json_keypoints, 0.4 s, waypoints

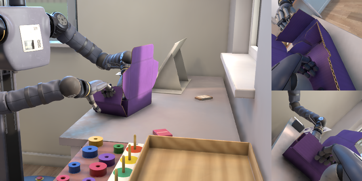R 507 -48 77, 13 57 -81, -7 82 57, 64, tips 15 8 124, 21 86 125, 4 87 125, -12 87 122, -28 89 109. L 499 162 17, 19 1 -98, -18 98 -2, 39, tips 13 -24 123, 19 -81 124, 4 -74 125, -13 -76 122, -27 -78 109. Base. Camera 1200 -1144 436, -43 87 -24, 89 45 0
{"right": {"points": [491.6, -116.4, 174.3, 509.6, -82.4, 53.2, 503.9, -13.6, 100.5], "thumb": [14.8, 7.6, 124.4], "index": [21.1, 86.0, 125.4], "middle": [4.3, 86.5, 125.3], "ring": [-12.0, 87.1, 121.9], "little": [-27.8, 89.2, 109.1]}, "left": {"points": [476.3, 160.4, 134.8, 493.6, 190.5, 16.2, 504.2, 132.8, 17.6], "thumb": [12.7, -23.9, 122.9], "index": [19.3, -81.3, 124.5], "middle": [4.1, -73.9, 124.9], "ring": [-12.9, -76.0, 121.6], "little": [-27.4, -77.6, 109.3]}, "base": [0.0, 0.0, 0.000]}

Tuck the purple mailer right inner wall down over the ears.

{"right": {"points": [497.5, -87.2, 165.3, 514.6, -35.7, 51.2, 508.3, 23.0, 104.3], "thumb": [14.8, 11.1, 124.4], "index": [21.1, 83.7, 125.4], "middle": [4.3, 85.0, 125.2], "ring": [-12.0, 85.1, 121.9], "little": [-27.7, 86.8, 109.1]}, "left": {"points": [476.6, 161.4, 116.3, 492.8, 186.3, -2.0, 500.3, 143.7, -1.9], "thumb": [15.7, -26.4, 123.4], "index": [21.3, -76.3, 125.5], "middle": [4.1, -72.8, 124.9], "ring": [-12.9, -76.0, 121.5], "little": [-27.5, -77.0, 109.2]}}
